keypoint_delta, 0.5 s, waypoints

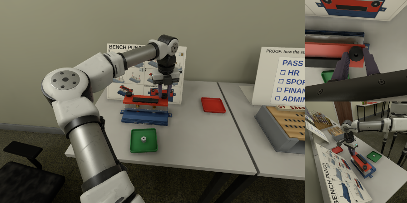R 55 401 531, 0 100 0, 98 0 18, 29. Base. Head 5 40. Camera 515, 0 64 77, 100 0 0

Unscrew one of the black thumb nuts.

R500499500542500473459500528 B500500500 E500500
